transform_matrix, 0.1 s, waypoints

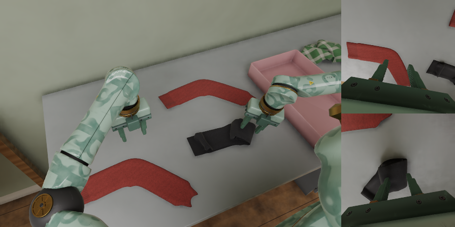R 485 -202 49, 14 16 -98, -65 -73 -21, 44. L 574 191 145, -1 0 -100, -2 -100 0, 52. Base. Camera 161 255 750, 56 -26 -78, -43 -90 -1
right matrix: 0.744 -0.653 0.139 0.485 -0.668 -0.728 0.155 -0.202 0.000 -0.209 -0.978 0.049; gripper: 0.044
left matrix: 1.000 -0.022 -0.008 0.574 -0.022 -1.000 0.004 0.191 -0.008 -0.004 -1.000 0.145; gripper: 0.052
base: 0.000 0.000 0.000

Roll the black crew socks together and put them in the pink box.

right matrix: 0.744 -0.648 0.162 0.481 -0.668 -0.722 0.180 -0.205 0.000 -0.242 -0.970 0.029
left matrix: 1.000 -0.024 -0.009 0.575 -0.024 -1.000 -0.001 0.190 -0.009 0.001 -1.000 0.145
